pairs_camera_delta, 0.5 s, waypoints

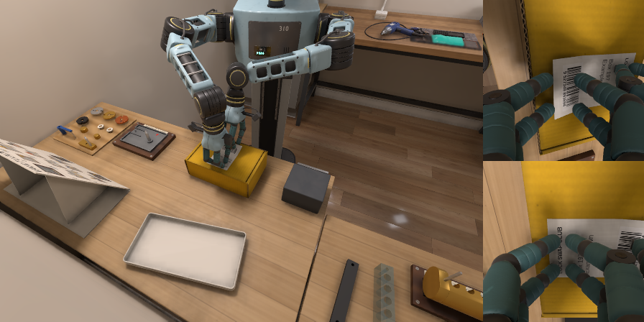R -73 -2 745, 3 67 74, 44 -67 59, 4, tips 18 -11 131, 19 10 131, -19 10 131, -19 -12 131. L -34 -68 792, -10 84 54, -43 45 -78, 20, tips 19 18 131, 19 -18 131, -19 -18 131, -19 18 131. Base. Camera 647, -3 -67 -74

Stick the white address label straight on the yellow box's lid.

R: position x=+1 y=+3 z=+4 rotation rx=+0.3 ry=+0.0 rz=-0.2 grip=+2 thumb thumb_x=+1 thumb_y=-1 thumb_z=+1 index index_x=+0 index_y=+1 index_z=+0 middle middle_x=+0 middle_y=+1 middle_z=+0 ring ring_x=+0 ring_y=+3 ring_z=+0 | L: position x=+4 y=-5 z=+4 rotation rx=+2.8 ry=+0.8 rz=-0.9 thumb thumb_x=+0 thumb_y=+0 thumb_z=+0 index index_x=+0 index_y=+0 index_z=+0 middle middle_x=+0 middle_y=-1 middle_z=+1 ring ring_x=+0 ring_y=+0 ring_z=+0 | base forward=+0 left=+0 turn_left=+0.0
